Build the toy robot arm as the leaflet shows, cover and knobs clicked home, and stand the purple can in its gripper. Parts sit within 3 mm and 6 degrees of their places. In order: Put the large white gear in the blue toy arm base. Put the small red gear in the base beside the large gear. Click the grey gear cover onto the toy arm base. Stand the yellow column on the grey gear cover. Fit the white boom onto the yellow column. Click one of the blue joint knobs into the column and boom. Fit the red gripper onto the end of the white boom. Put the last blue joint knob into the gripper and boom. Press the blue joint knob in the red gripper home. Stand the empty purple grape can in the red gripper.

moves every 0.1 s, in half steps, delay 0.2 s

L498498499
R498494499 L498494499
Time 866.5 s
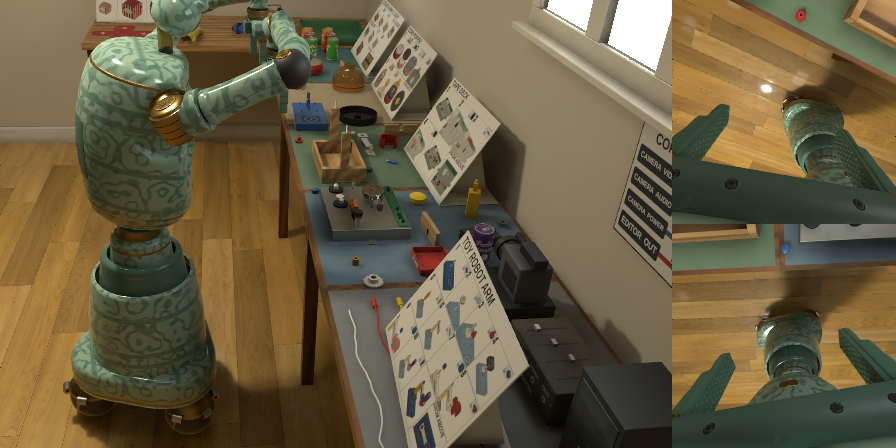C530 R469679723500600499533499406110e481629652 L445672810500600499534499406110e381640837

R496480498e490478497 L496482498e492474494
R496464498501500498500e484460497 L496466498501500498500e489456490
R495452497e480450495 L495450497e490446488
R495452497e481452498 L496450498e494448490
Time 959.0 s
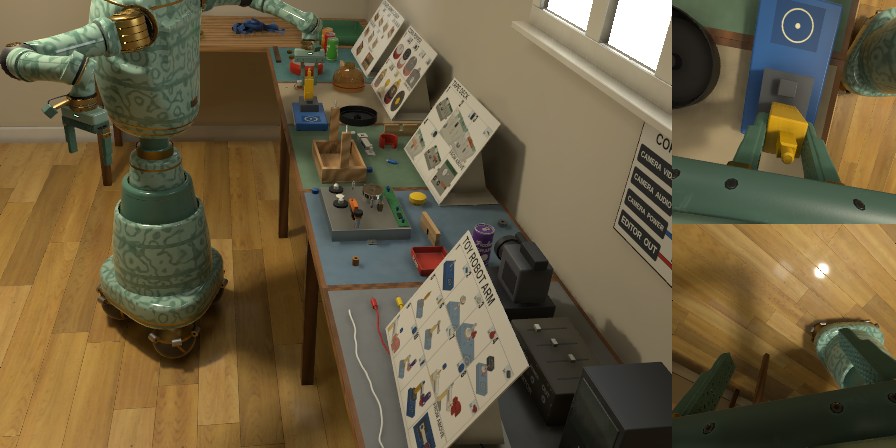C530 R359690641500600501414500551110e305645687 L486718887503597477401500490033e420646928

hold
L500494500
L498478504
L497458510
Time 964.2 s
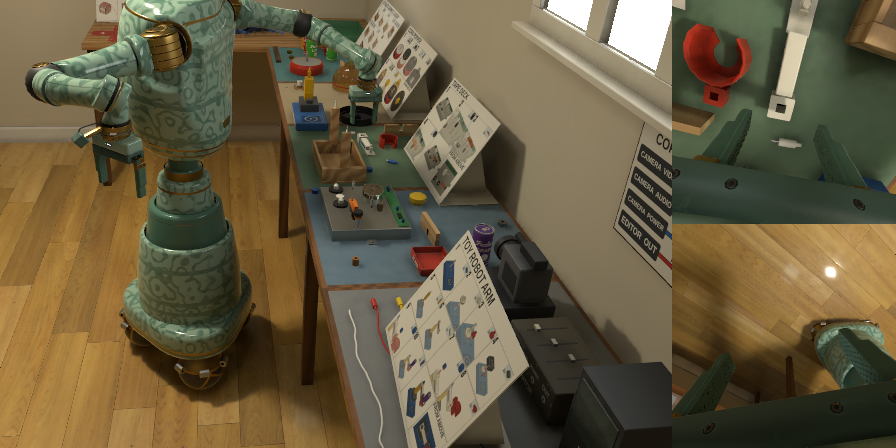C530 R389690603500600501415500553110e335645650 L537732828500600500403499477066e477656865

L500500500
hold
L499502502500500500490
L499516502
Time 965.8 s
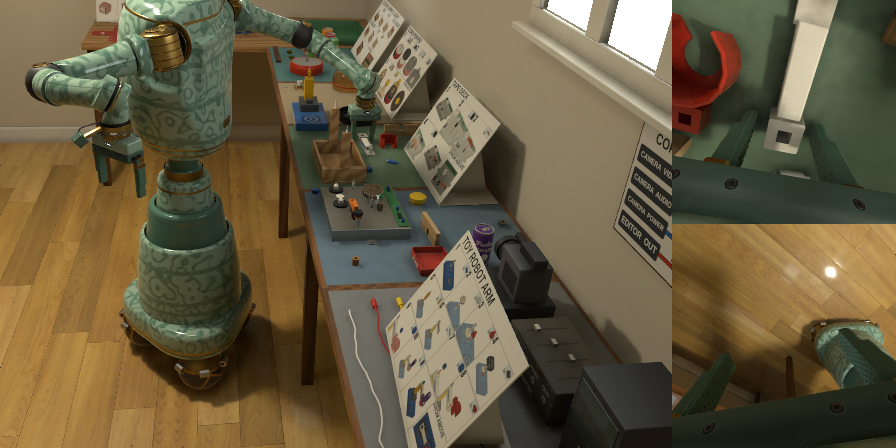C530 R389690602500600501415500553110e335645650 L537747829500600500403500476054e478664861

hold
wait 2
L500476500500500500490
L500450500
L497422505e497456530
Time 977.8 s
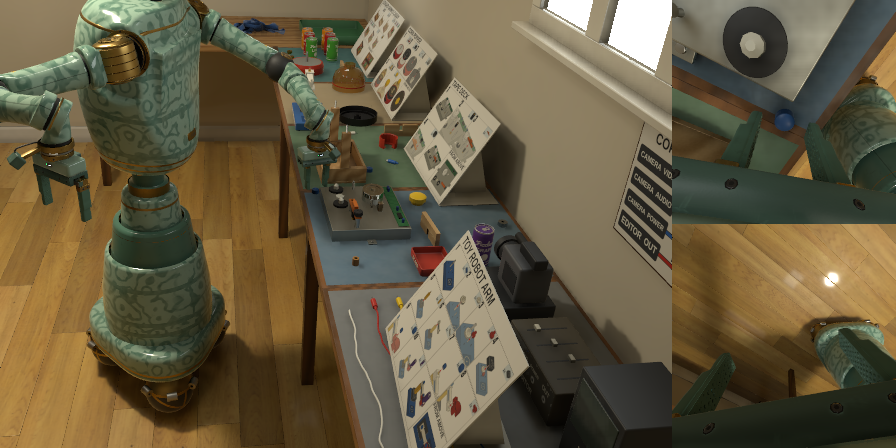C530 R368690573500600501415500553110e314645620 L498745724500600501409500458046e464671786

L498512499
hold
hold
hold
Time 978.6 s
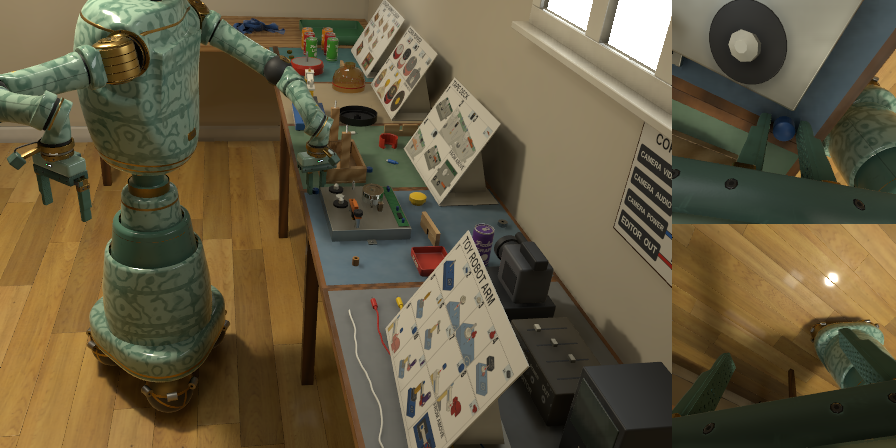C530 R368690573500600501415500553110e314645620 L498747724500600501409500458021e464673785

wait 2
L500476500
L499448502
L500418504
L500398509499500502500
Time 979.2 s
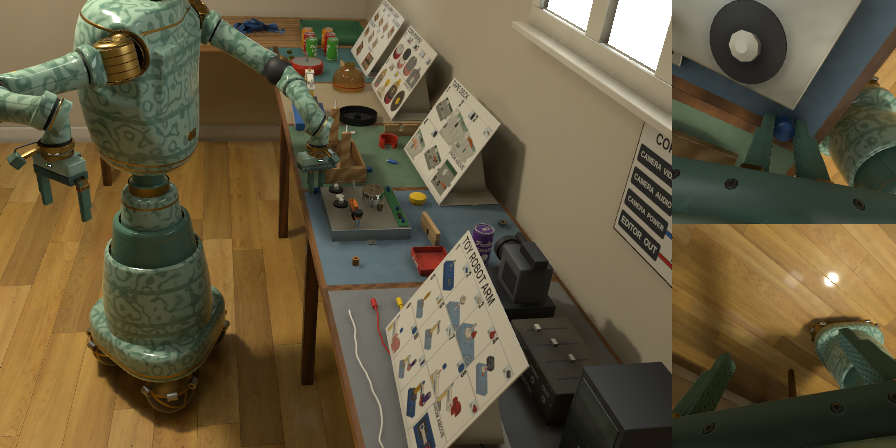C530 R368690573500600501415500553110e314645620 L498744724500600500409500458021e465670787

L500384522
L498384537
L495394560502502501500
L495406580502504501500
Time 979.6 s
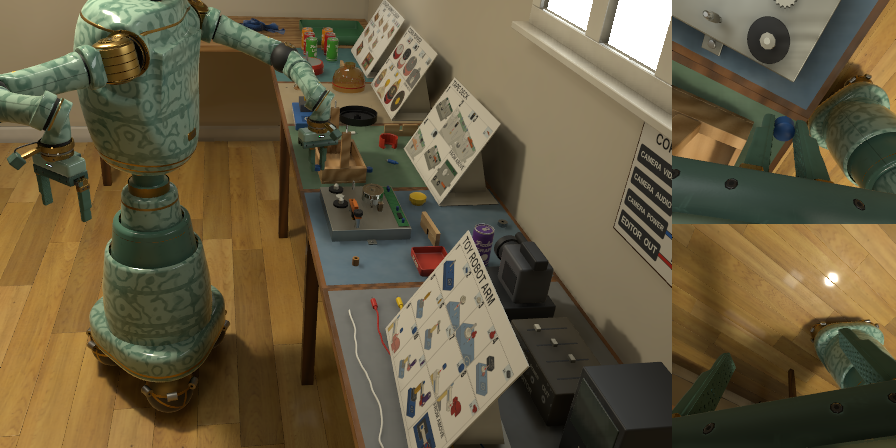C530 R368690573500600501415500553110e314645620 L498723727500600500409500458021e469659796

L491430600501506503500
L490450613501508503500
L491470620501508503500
L490484626502506501500
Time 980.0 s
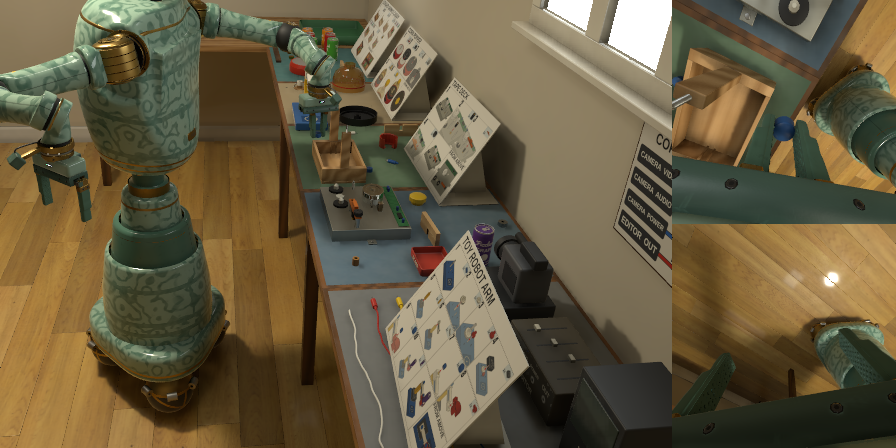C530 R368690573500600501415500553110e314645620 L497705745500600500408500462021e468650816

L489494628502506501500
L489496628504506502500
L489496628503506504500
L489494628501508503500
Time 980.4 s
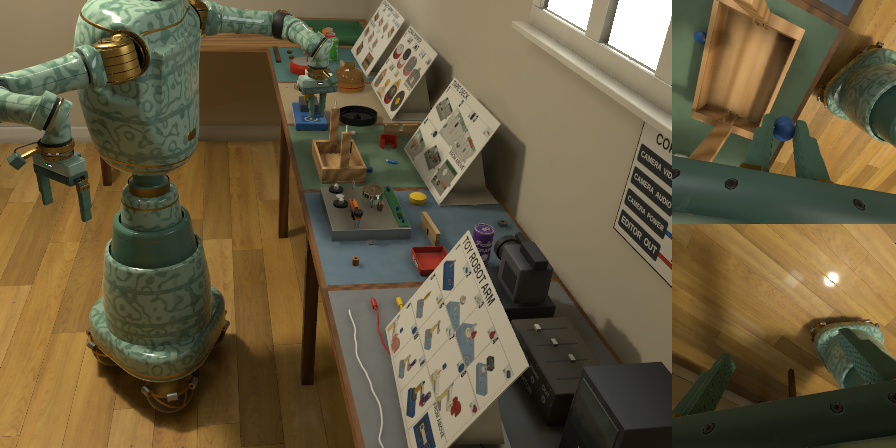C530 R368690573500600501415500553110e314645620 L495702771501600500406500466021e457647837

L489494628502508501500
L489494628502506501500
L488494625502506501500
L488496625502506501500
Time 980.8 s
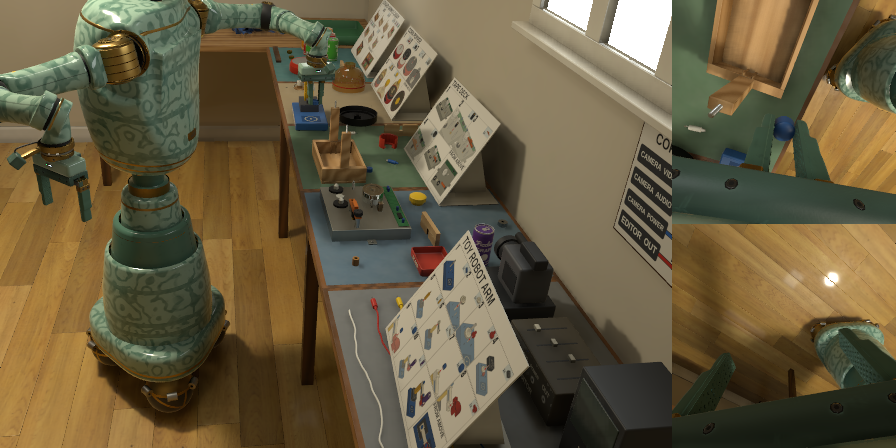C530 R368690573500600501415500553110e314645620 L493701798500600500404500471021e442645854

L489494624502506501500
L488494625502506501500
L488494625502506501500
L491494624502506501500
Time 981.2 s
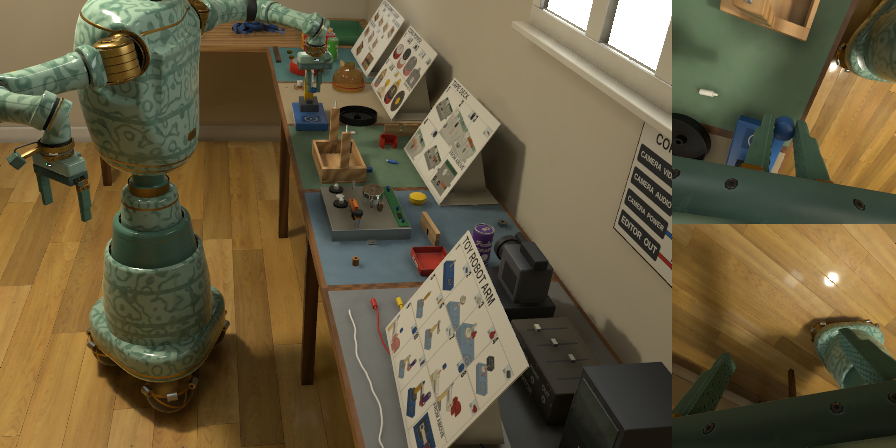C530 R368690573500600501415500553110e314645620 L491700825500600501403500476021e427641863

L492494623502508501500
L489494624
L488494625501506498500
L489494624501508498500
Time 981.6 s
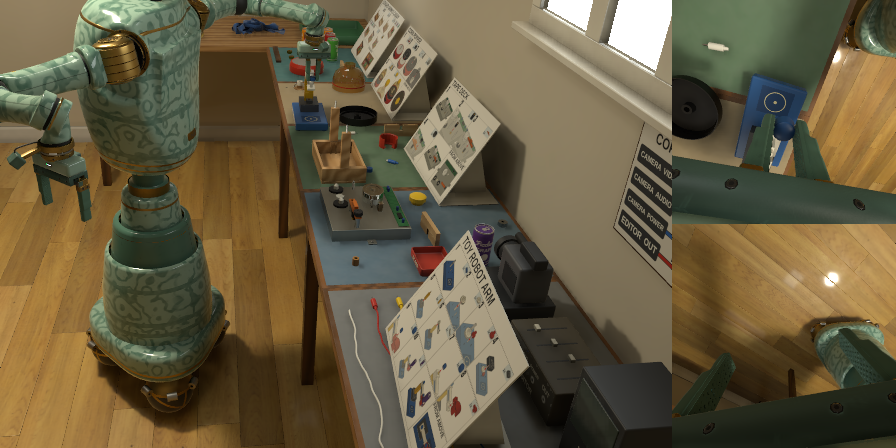C530 R368690573500600501415500553110e314645620 L489699852499600501402499481021e418638867

L490494617502506501500
L491496605502506501500
L494498581
L495498556503502499500
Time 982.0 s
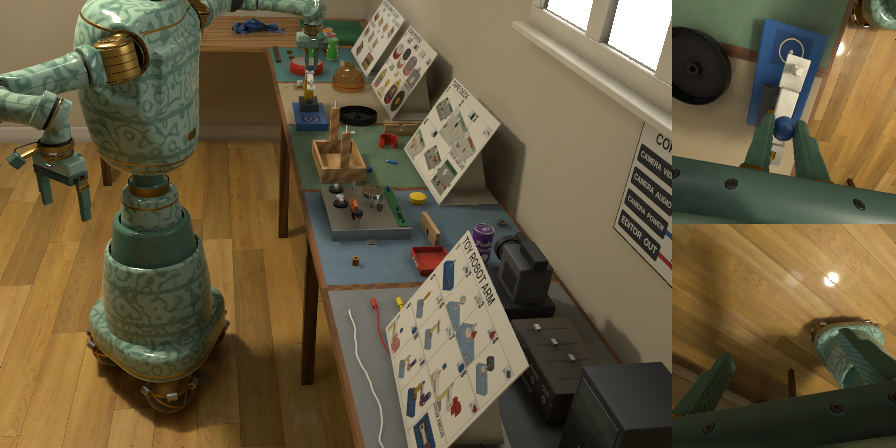C530 R368690573500600501415500553110e314645620 L487698877499600501401500485021e416637868

L499498526
L501500507
hold
hold
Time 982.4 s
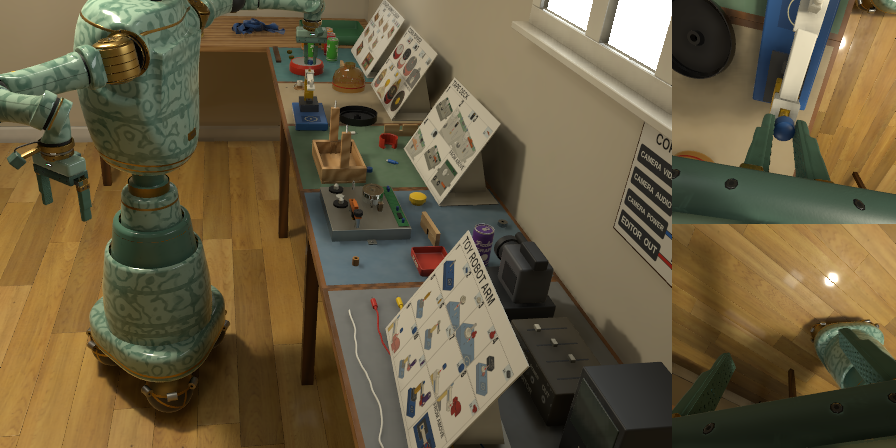C530 R368690573500600501415500553110e314645620 L487697888500600502401500487021e417637867

L499512497
L499522497497500501500
L498522499
L500516500
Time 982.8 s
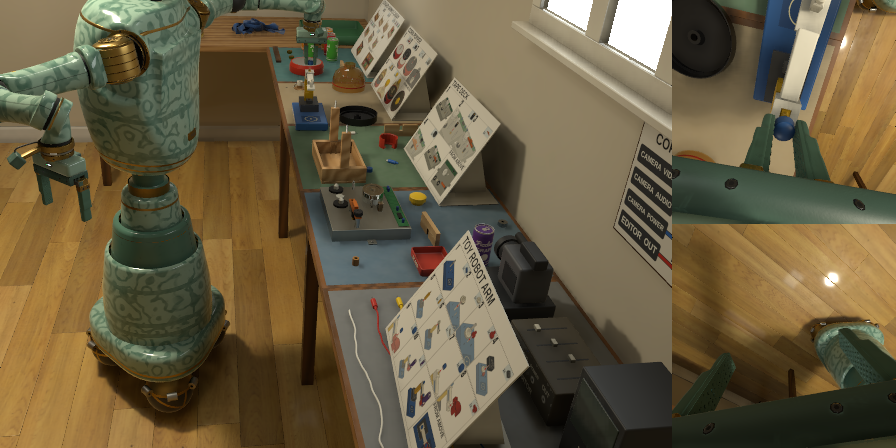C530 R368690573500600501415500553110e314645620 L487699887500600502401500487021e417638867

L500514500
L500512500
hold
hold
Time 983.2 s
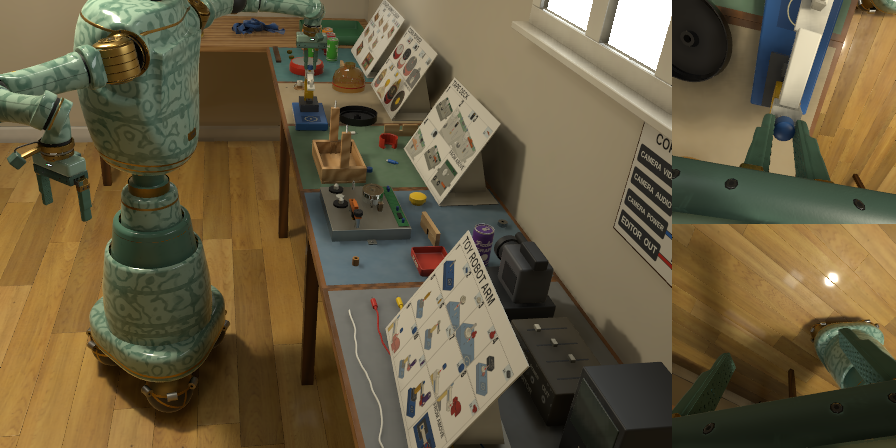C530 R368690573500600501415500553110e314645620 L487702887500600501401500487021e417638867

L500500500
hold
hold
hold
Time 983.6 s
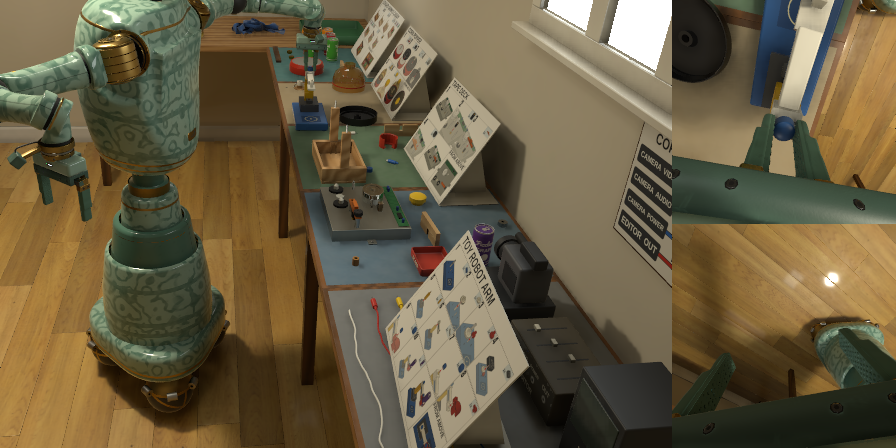C530 R368690573500600501415500553110e314645620 L487704887500600501401500487021e417639867

L500504500
L500508500
L500510500
L500512500
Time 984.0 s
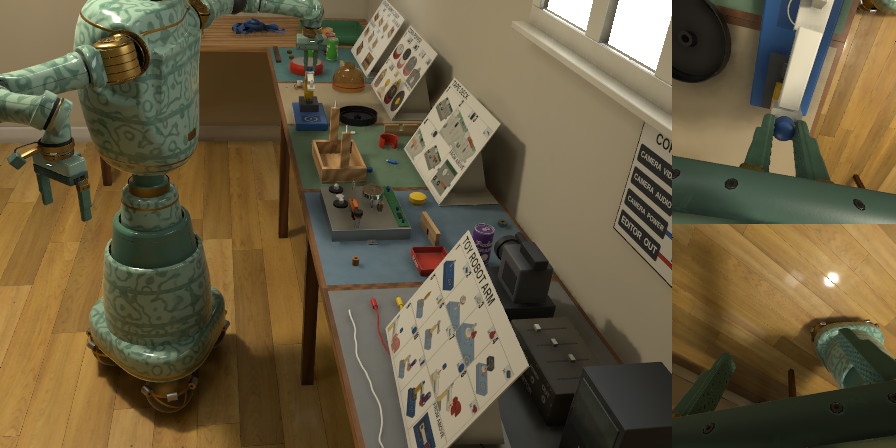C530 R368690573500600501415500553110e314645620 L487704887500600501401500487021e418639867

L500518500500502500500
L500520500
L500520500
hold
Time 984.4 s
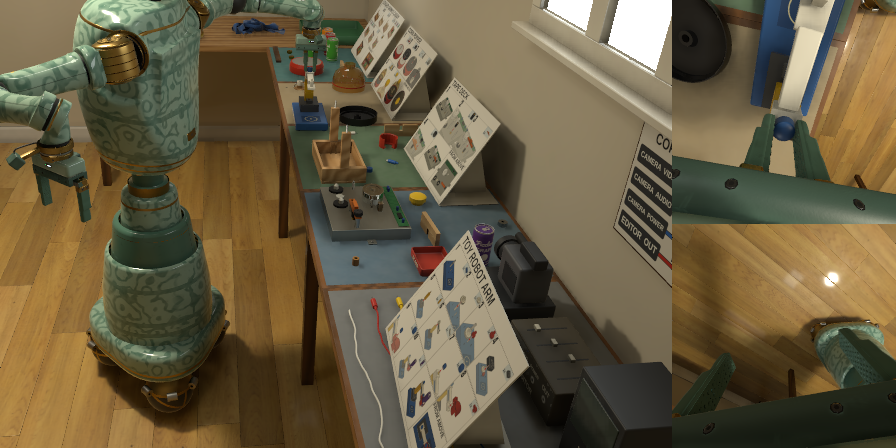C530 R367690573500600501415500553110e314645620 L487704887501600501401501487021e417639867

hold
hold
L500508500
L500498500
L500496500
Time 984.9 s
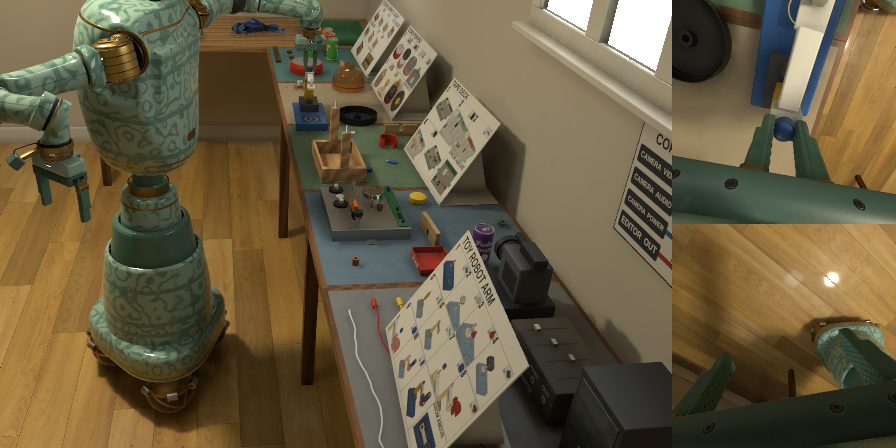C530 R367690573500600501415500553110e314645620 L486705887501600501401501487021e417639867

hold
hold
hold
L500502500
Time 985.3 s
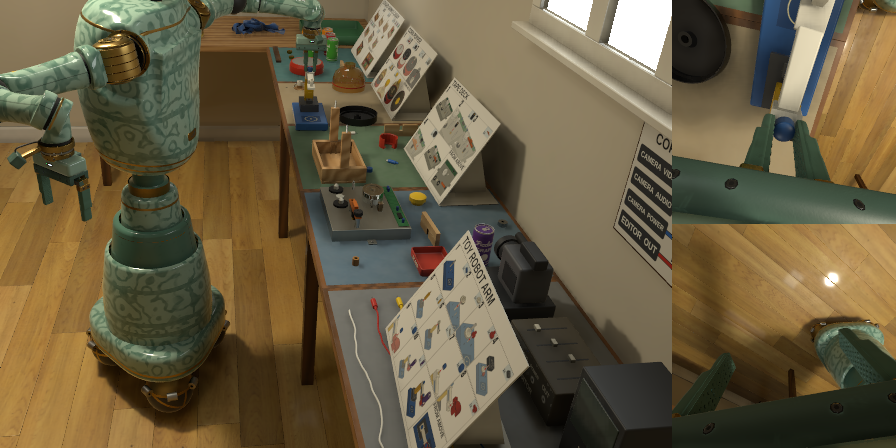C530 R368690573500600501415500553110e314645620 L487704887500600501401500488021e417639867

L500504500500500500513
L500504500
hold
hold
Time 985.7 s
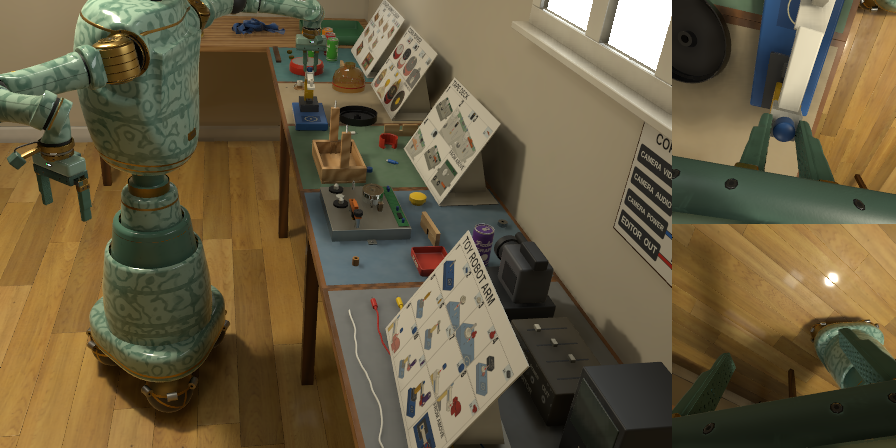C530 R368690573500600501415500553110e314645620 L487705887500600501401500488034e417639867

L499498497
L500484487
L501470471500500500509
L503474435500502500500
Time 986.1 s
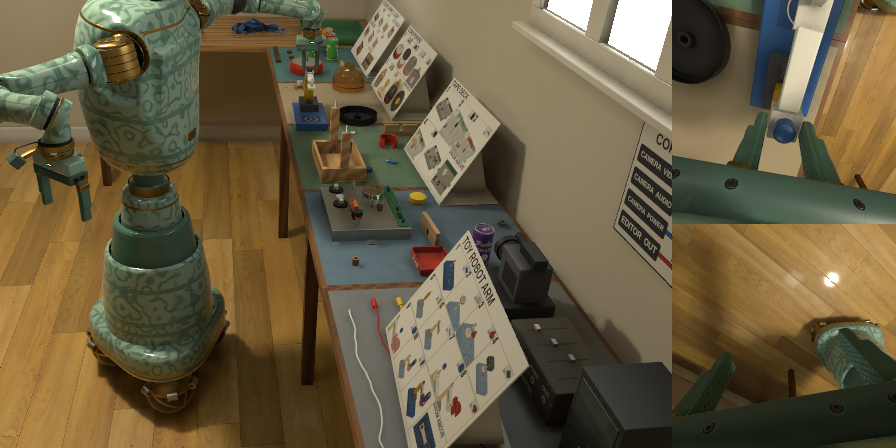C530 R368690573500600501415500553110e314645620 L487704886500600501401500487034e417638867

L505488398500504500508
L506498378499504502500
L505500371497504501507
L506500368497504501500
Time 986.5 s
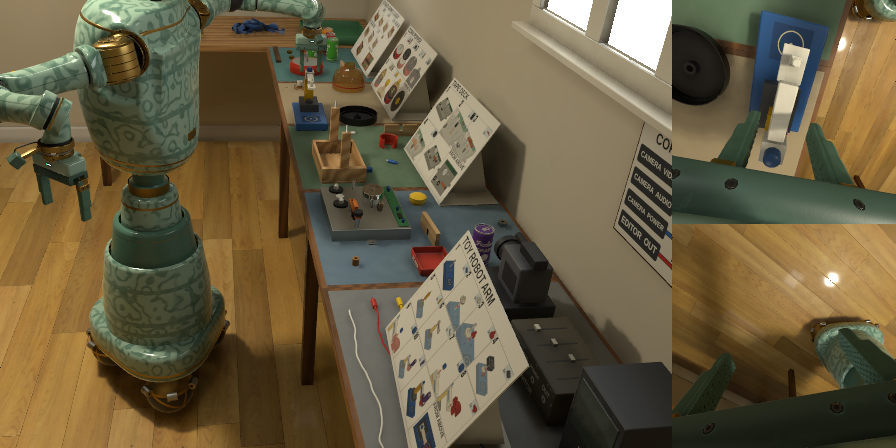C530 R368690573500600501415500553110e314645620 L487700867500600502401500489050e415637868

L505500367498504499506
L506502374498506499500
L505502385497506501503e545514484
L504500409e541506484
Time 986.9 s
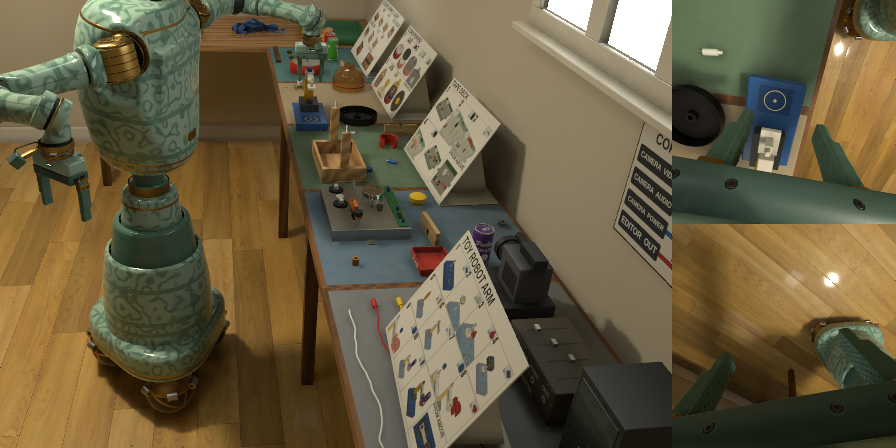C530 R368690573500600501415500553110e314645620 L488700840500600501400500493063e420640866

L504498437e531506486
L500500467
hold
hold
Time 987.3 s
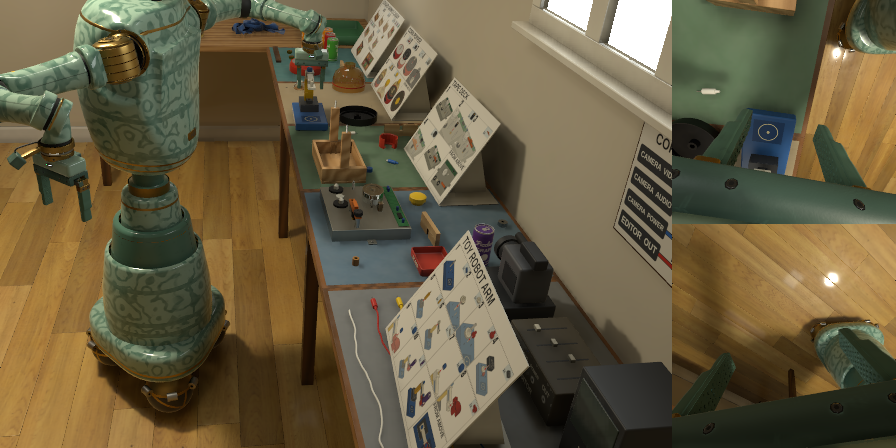C530 R368690573500600501415500553110e314645620 L488700825499600501400499494066e427641863

hold
B501501500
B505506500
B511513500
B517519500
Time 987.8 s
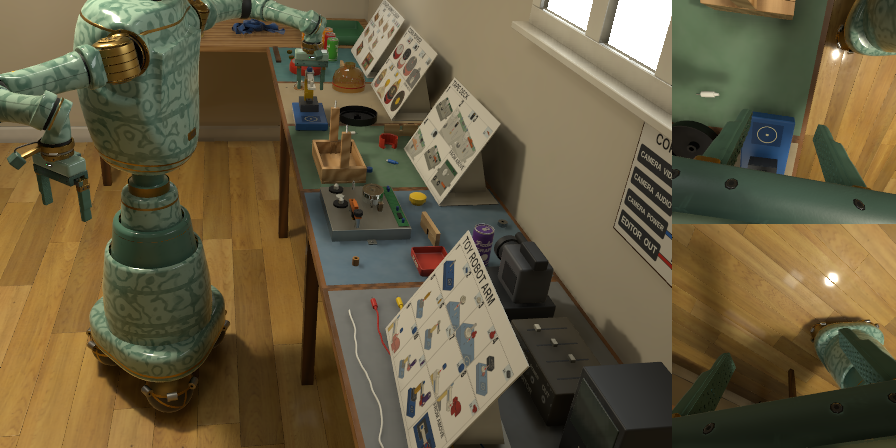C530 R368690574500600501415500553110e315645621 L489700825500600500400500494066e428641864

B521524500
B526530499
B530535499
B532537500
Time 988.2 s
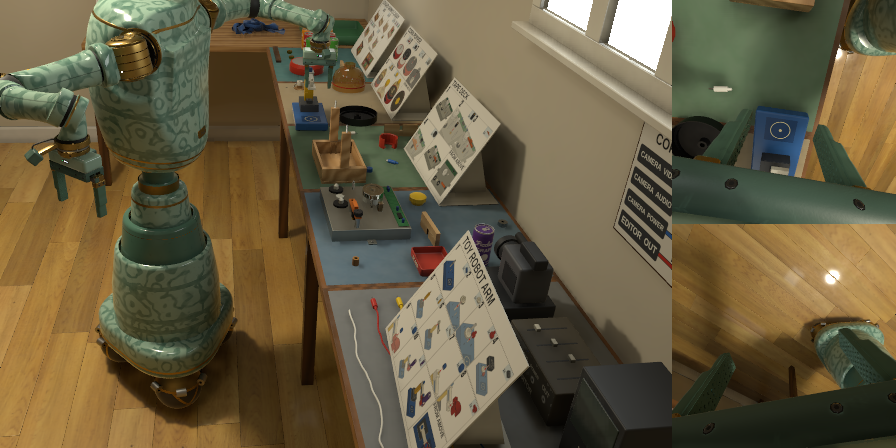C530 R377690581500600501415500553110e326645630 L498700833500600500400500494066e439641872

B534539500
B535540499
B535540499
B533538500
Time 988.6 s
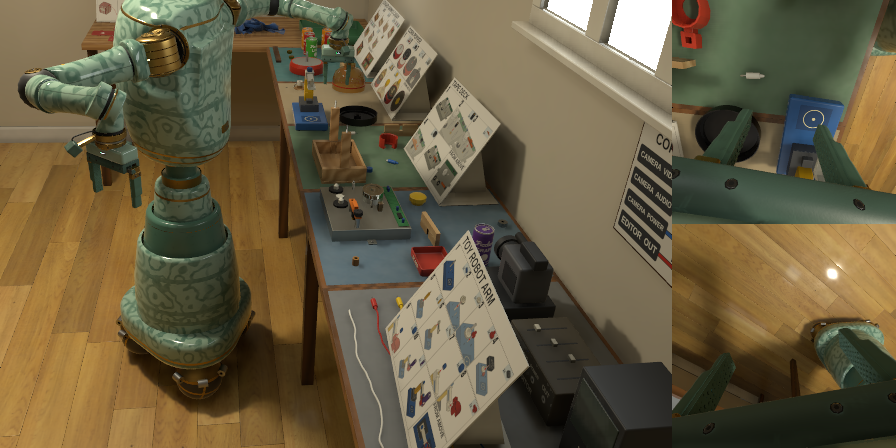C530 R394690594500600501415500553110e343645643 L515700846500600500400500494066e456641886

B531536500
B528532500
B524527500
B518521500
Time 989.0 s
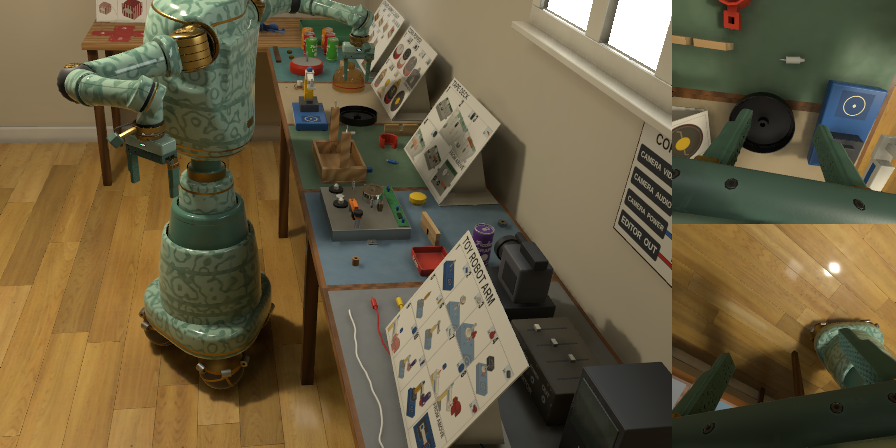C530 R411690607500600501415500553110e359645655 L532700859499600500400499495066e472641898

B513516499
B508509499
hold
hold
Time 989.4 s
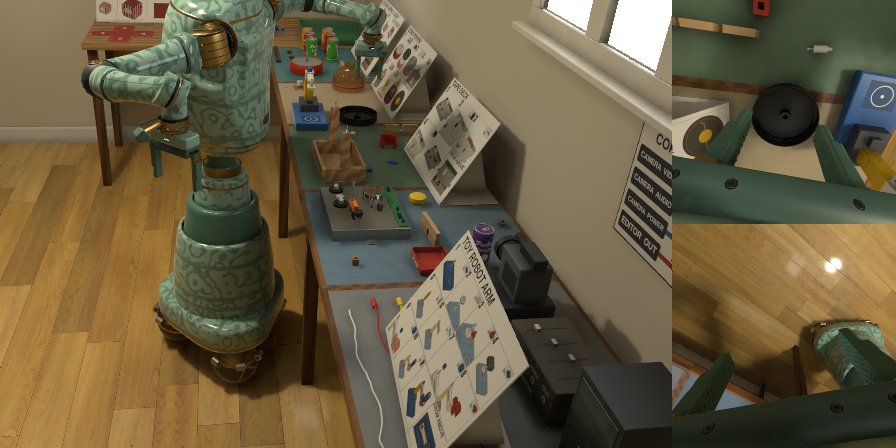C530 R419690614500600501415500553110e366645661 L541700865499600500400499495066e480641904

hold
hold
hold
hold
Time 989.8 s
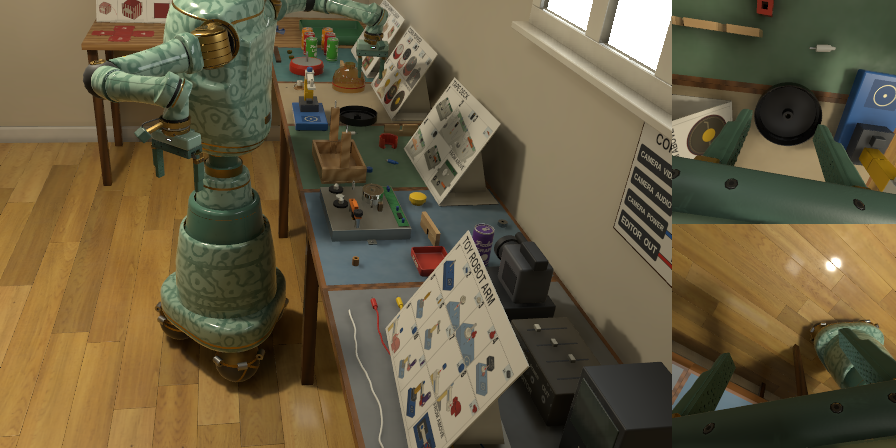C530 R419690614500600501415500553110e366645661 L541700865500600500400500495066e480641904

hold
hold
hold
L512510479500498500500
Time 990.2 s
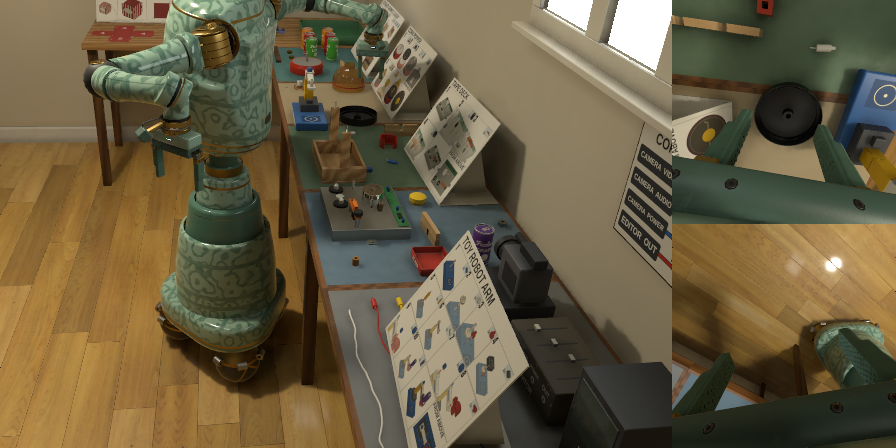C530 R419690614500600501415500553110e366645661 L541700865499600500400499495066e480641904

L526520455
L540536431500496500500
L548550414501492498500
L552564407499492497500
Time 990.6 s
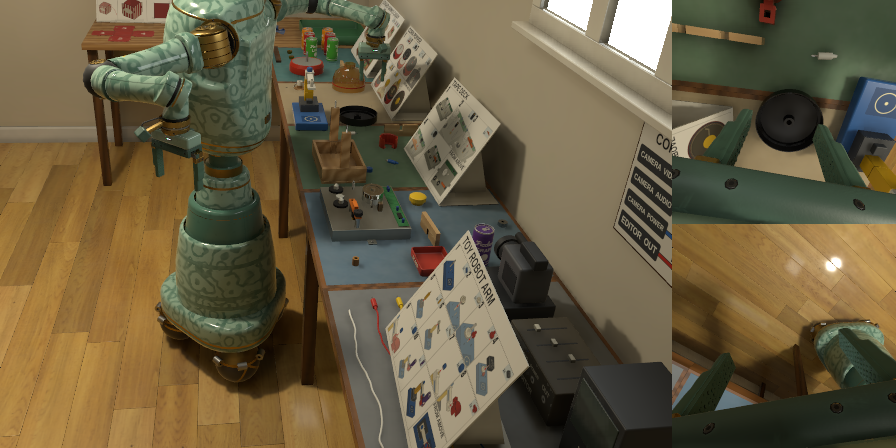C530 R419690614500600501415500553110e366645661 L545703859499600500400499494066e488645899

L550576411499492497500
L540588426
L530594443
L517580468
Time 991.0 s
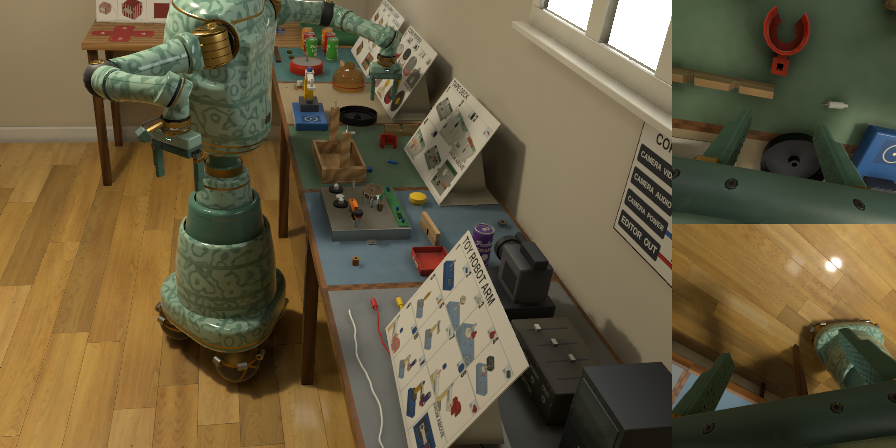C530 R419690614500600501415500553110e366645661 L555718840499600500401499488066e502655885

L509560486
L502532496
hold
hold
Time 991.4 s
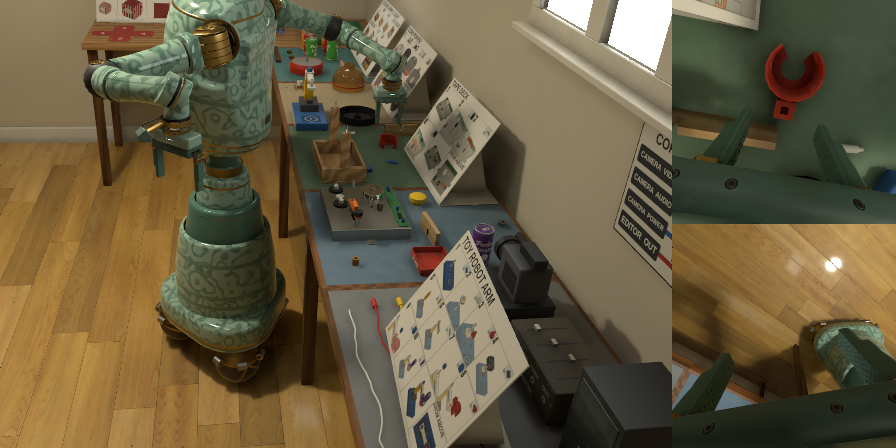C530 R419690614500600501415500553110e366645661 L559733834500600500401500487066e504662879

hold
L497516505500498500484
L497534507
L496544505500498500500
